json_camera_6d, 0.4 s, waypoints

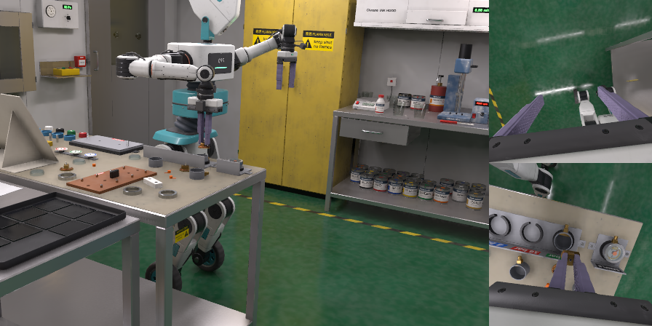R -155 -84 1905, -4 97 25, 91 14 -39, 15. L 198 -373 2398, -5 97 25, -50 20 -84, 128. Base. Camera 512, 5 -97 -25
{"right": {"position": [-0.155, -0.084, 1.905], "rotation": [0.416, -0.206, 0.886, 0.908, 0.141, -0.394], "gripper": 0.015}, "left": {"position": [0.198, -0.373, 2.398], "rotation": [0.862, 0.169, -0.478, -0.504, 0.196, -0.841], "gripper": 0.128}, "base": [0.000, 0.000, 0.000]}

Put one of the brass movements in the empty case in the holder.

{"right": {"position": [-0.169, -0.064, 1.945], "rotation": [0.486, -0.198, 0.851, 0.873, 0.160, -0.461], "gripper": 0.000}, "left": {"position": [0.198, -0.373, 2.398], "rotation": [0.862, 0.167, -0.478, -0.504, 0.196, -0.841], "gripper": 0.128}, "base": [0.000, 0.000, 0.000]}
